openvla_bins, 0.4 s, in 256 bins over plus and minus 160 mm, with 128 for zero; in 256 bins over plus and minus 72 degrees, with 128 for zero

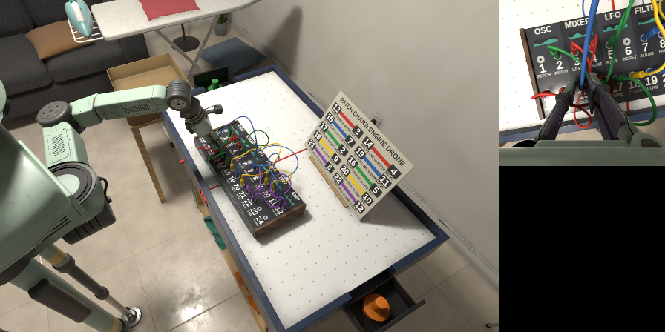R -116 -86 1102, 36 49 80, 32 74 -59, 20. Base. Camera 1660, 0 -63 -78

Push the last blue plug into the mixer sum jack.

122 84 71 126 124 131 44 128 128 128
